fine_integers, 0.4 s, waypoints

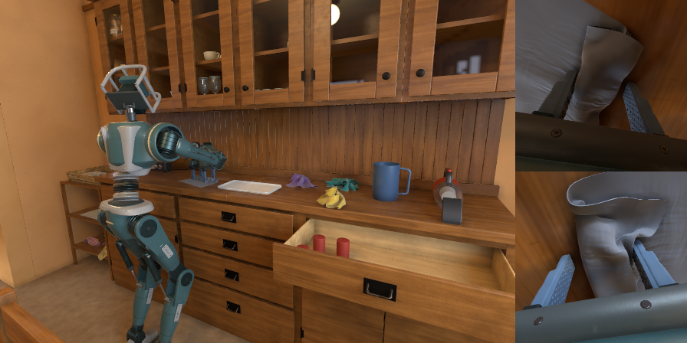R 507 -18 200, 0 0 -100, -100 -2 0, 68. L 513 95 200, 0 0 -100, 100 2 0, 57. Base. Camera -770 -1289 599, 80 56 -20, 57 -82 -3
50688,-1767,20045,22442,-21978,32,6850,51305,9523,20003,22005,22376,40,5684,0,0,0

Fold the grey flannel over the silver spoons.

51409,-1753,20027,22574,-21939,-54,6253,51834,9552,19995,22003,22394,-52,5086,31,-74,0
